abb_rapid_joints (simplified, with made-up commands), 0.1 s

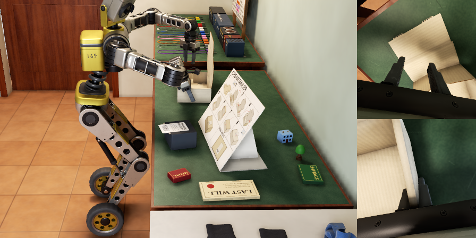R joints 79 39 -97 122 -130 84 -86, 426 -126 22, 42 -5 -91, -13 -99 0, 9. L joints 94 49 -93 98 92 -90 91, 463 232 102, 0 1 -100, 67 -75 -1, 46. Torso joints 327. Base. Camera 55 -2137 915, 13 89 -44, 99 -14 3
T_ROB_R: MoveAbsJ [78.9,39.5,-96.7,121.5,-129.7,83.8,-86.1], v10, fine, tool0;
T_ROB_R: g_MoveTo 9.1;
T_ROB_L: MoveAbsJ [93.8,48.9,-93.2,98.0,92.1,-89.9,90.8], v10, fine, tool0;
T_ROB_L: g_MoveTo 45.9;
Set_torso [326.7];
Set_base [0.0,0.0,0.0];

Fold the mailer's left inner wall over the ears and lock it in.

T_ROB_R: MoveAbsJ [78.3,39.3,-97.2,120.8,-130.4,83.3,-86.0], v40, fine, tool0;
T_ROB_R: g_MoveTo 7.0;
T_ROB_L: MoveAbsJ [92.9,50.9,-93.2,97.1,91.3,-89.6,78.9], v150, fine, tool0;
Set_base [0.2,0.0,0.0];
